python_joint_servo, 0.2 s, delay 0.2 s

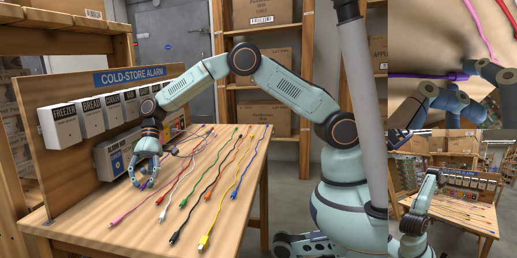R joints -15 32 76 37 61 -103, 539 290 10, -9 57 -82, -12 81 58, 34, tips 0 28 102, 20 11 147, -20 11 147. Torso joints 81. Base. Camera 103 909 371, 37 -89 -26, -93 -36 -8
arm.servo_j([-0.260, 0.564, 1.327, 0.643, 1.066, -1.801])
arm.gripper.move(0.034)
arm.move_thumb(0.000, 0.028, 0.102)
arm.move_index(0.020, 0.011, 0.147)
arm.move_middle(-0.020, 0.011, 0.147)
torso.move(0.081)
base.move(0.000, 0.000, 0.000)

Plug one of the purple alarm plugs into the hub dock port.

arm.servo_j([-0.259, 0.563, 1.328, 0.642, 1.065, -1.801])
arm.gripper.move(0.004)
arm.move_index(-0.002, -0.002, 0.135)
arm.move_middle(0.002, -0.002, 0.135)
